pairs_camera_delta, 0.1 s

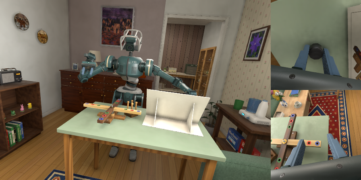R -396 -133 1102, 1 81 -58, -99 -6 -11, 52. L 448 234 1171, -8 97 24, -61 14 -78, 30. Base. Camera 1264, 9 -97 -24

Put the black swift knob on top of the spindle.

R: position x=+0 y=+0 z=+0 | L: position x=+0 y=-9 z=-3 grip=-30 | base forward=+0 left=+0 turn_left=+0.0
